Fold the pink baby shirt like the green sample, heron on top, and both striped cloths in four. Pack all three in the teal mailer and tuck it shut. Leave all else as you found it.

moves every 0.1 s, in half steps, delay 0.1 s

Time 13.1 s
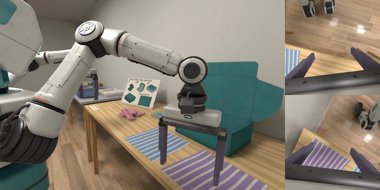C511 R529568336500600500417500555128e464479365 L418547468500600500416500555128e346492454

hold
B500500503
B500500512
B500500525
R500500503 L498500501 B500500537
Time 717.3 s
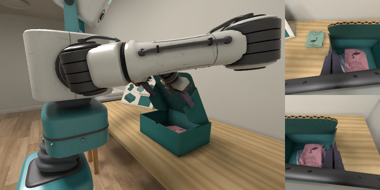C511 R556543411561570537544508411002e549489320 L519543470558570541563492423003e435492503

R487528487506496485500 L484528493514504489500
R488528489506496485500e503520500 L485530494512504490500
R490528490505496483500 L488530495512504490500e507522499
R491528492506496485500e504514507 L488528495512504490500e509520498
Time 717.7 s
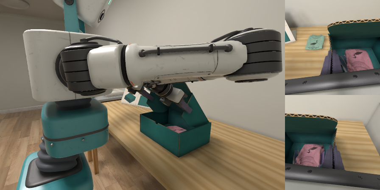C511 R553550408570557543549506413002e549496320 L515550468568557546560494420003e436499503

R492520494504496489500e501516507 L491522495509502492500e513506497
R495512497502498493500e501506507 L495514497505502496500e517486496
Le509484495
R498502501
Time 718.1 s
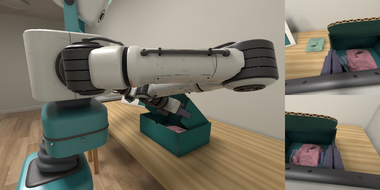C511 R552554407573549546551505414002e549498322 L513554467572549548558496418003e438499502

hold
hold
R501502502 L503502500 B499500500
R505502503 L505502503 B497500500
R509502508 L511502507 B494500500
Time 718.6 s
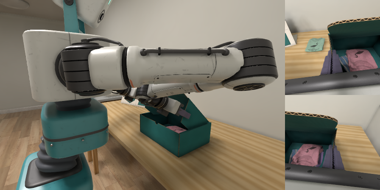C511 R552554407573550546551505414002e549498321 L513553467572549548558496418003e437499501

R514502511 L516502510 B491500500
R517502512 L520502512 B489500500
R520502515 L521502514 B488500500
R523500515 L523502515e498488501 B487500500
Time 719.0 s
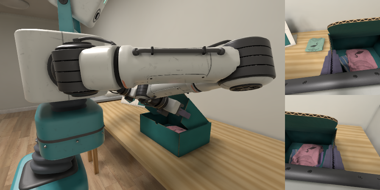C511 R552554407573550546551505414002e545498318 L513554467572550548558495418003e433498499

R523500515 L523502515 B486500500
R523502515 L521502514 B486500500
R519502513 L520502512 B487500500
R517500512 L519502510 B489500501
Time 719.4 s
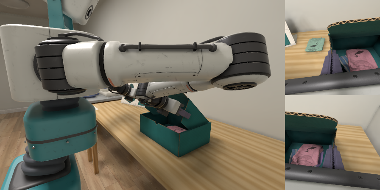C511 R552554407573550546551505414002e540497315 L513554467572550548558496418003e428497496

R513500510 L515502509 B492500501
R508500506 L509502505 B494500500
R504500505
hold
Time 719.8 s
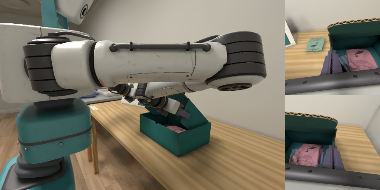C511 R551554407573550546551505414002e538497314 L512554467572550548558496418003e425497495

hold
L499498498496502498510
L495496497492504496532
L486492493482508494500
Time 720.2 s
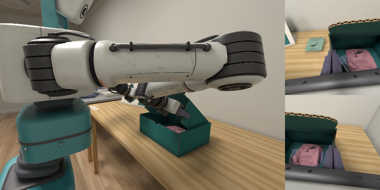C511 R551554407573550547552505414002e538496314 L512553467573550546557493418006e423497496

R502502499 L481488490475512492500
L481488492472512492500
L482492491472512492500
L484494493472512492500
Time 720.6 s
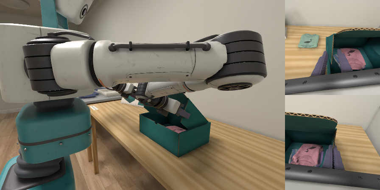C511 R552554407573550547552505414002e538496314 L508551465579553529549473417035e406497500

L484496493471514493500
L485496497471512496500
L486494499471512496500
L490494500471512496500
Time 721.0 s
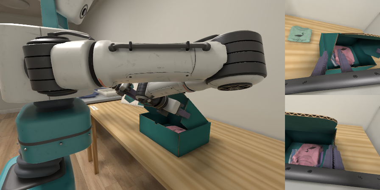C511 R552554407573550547552505414002e538496314 L505550464583555512541456420035e392497500

Re498500501 L491496505472510497500e447492489
L492496506472510497500e453490490
L492494509470510498500
L490492510472508500500
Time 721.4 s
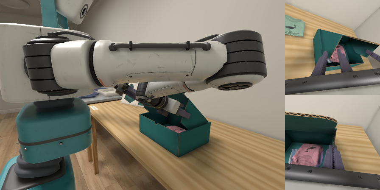C511 R552554407573550547552504415002e538496314 L502549466584553491533436431035e377496497

L492492509473506499500
L495494509474506500500
L493494511477506501500
L495494509478506502500
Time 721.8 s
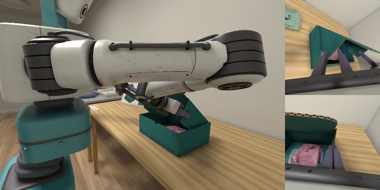C511 R552554407573550547552504414002e538496314 L501547468584550477530424443035e373495496

L494494508476506502500
L494492508471508503500
L494490508471508503500
L494488505470508501500
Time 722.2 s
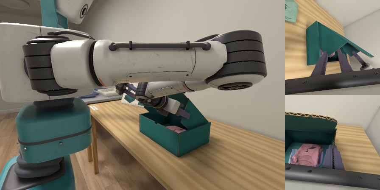C511 R552554407573550547552504414002e538496314 L499545471581546463530414458035e372497496

L495488504468508503500
L500486503470508504500
L501486502471508506500
L500486500471508506500
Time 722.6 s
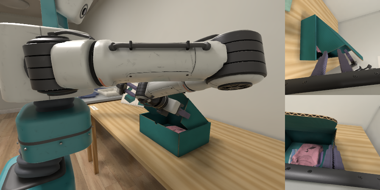C511 R552554407573550547552504414002e538496314 L499542471577538449531408477035e375498497

L500486503471508506500
L501484504471508506500
L501484502469510507500
L501484502471510508500
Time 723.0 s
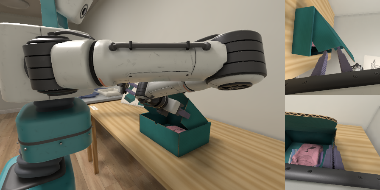C511 R552554407573550547552504414002e538496314 L499539472571529436535406496035e381499498

L503482503471508508500
L503480503472508507500
L501482502474510509500
L501482502472510510500
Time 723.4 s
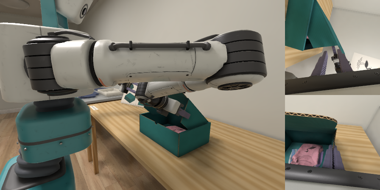C511 R552554407573550547552504414002e538496314 L499535473564519426542410513035e388500500

L503480500472508510500
L504480499472508510500
L510478490472510510500
L515476480474510509496
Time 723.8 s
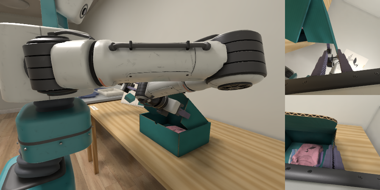C511 R551554407573550547552504414002e538496314 L500530472558507419550418529035e395502500

L513480481479508506500
L510488487487504506496
L505494493493502504500
hold
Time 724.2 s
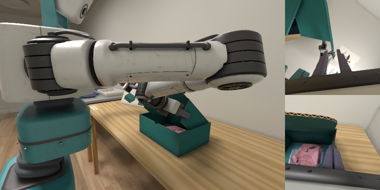C511 R551554407573550547552504414002e538496314 L502527469554500416555425536031e399503500

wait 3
L500500500500500500497
hold
hold
L499496493e490508500
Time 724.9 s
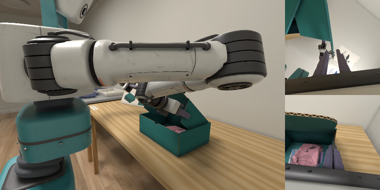C511 R551554407573550547552504414002e538496314 L502527469554500416555425536028e399503500

L496492483502500499500
L497490474
L502488467502500499500
L509494467
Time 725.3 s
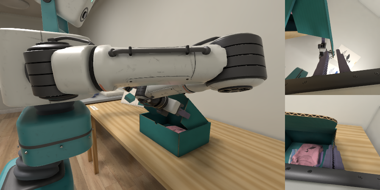C511 R552554407573550547552504414002e538497313 L502525463554500416555424535028e396504500

L517498470500500500496
L517500476
L512502483500500500496
L507502489
